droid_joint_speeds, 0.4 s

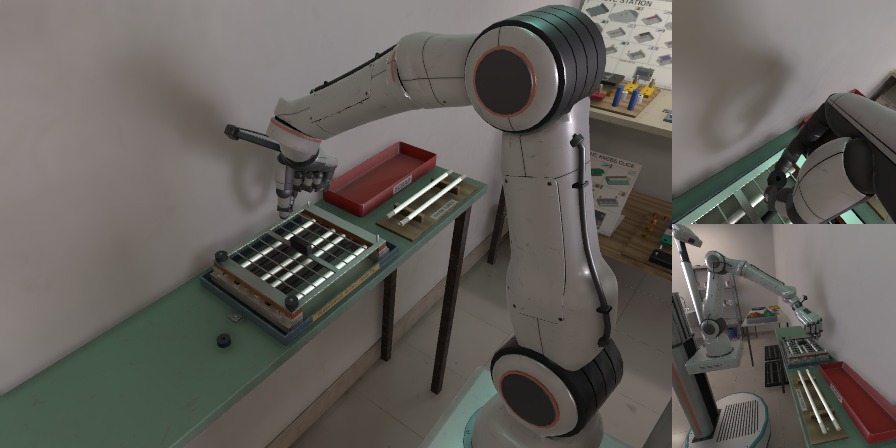R joints 8 11 110 -54 40 80, 661 -154 975, 19 10 -98, 45 -89 0, 8, tips 22 45 176, 22 84 178, 10 64 89, -14 60 79, -31 59 72. Torso joints 477. Base. Camera 2 470 1570, 53 -62 -58, -77 -64 -2

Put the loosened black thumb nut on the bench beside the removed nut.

[-0.50, -0.17, 0.21, -0.27, 0.35, 0.49, 1.00, 0.000, 0.000, 0.000, 0.000, 0.000, 0.000, 0.000, 0.000, 0.000, 0.000, 0.000, 0.000, 0.000, 0.000, 0.000, 0.000, 0.000, 0.000, 0.000]
